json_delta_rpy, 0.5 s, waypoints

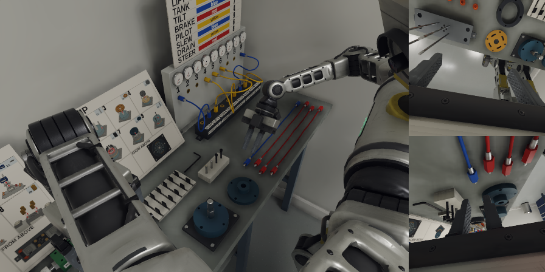R 397 -124 70, 3 64 -77, -100 5 0, 22. L 386 406 317, 0 0 -100, 0 -100 0, 110. Base. Camera 117 502 735, 45 -60 -67, -82 -57 -4

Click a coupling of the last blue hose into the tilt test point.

{"right": {"position": {"x": -0.4, "y": -0.8, "z": -53.3}, "rotation": {"roll": -0.3, "pitch": -0.2, "yaw": 0.0}}, "left": {"position": {"x": 0.0, "y": 0.1, "z": 0.0}}}
